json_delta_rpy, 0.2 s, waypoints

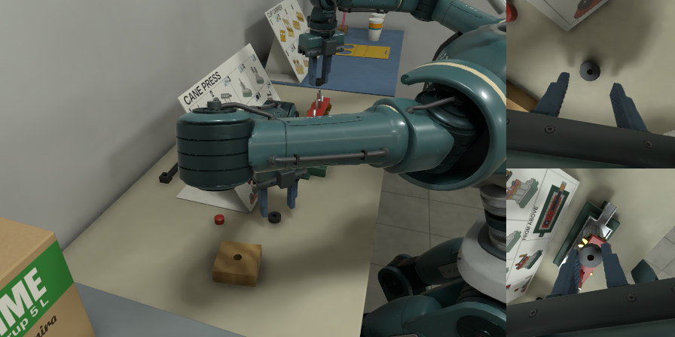R 475 -83 200, 1 0 -100, -34 -94 0, 28. L 318 251 47, -1 0 -100, -36 -93 0, 55. Base. Camera -116 742 570, 60 -58 -55, -71 -71 -2

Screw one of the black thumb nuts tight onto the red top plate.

{"right": {"position": {"x": -10.6, "y": 3.5, "z": 0.0}, "grip": 0.15}, "left": {"position": {"x": -0.7, "y": 0.2, "z": 0.6}}, "base": {"forward": 0.1, "left": -0.1, "turn_left": 0.0}}
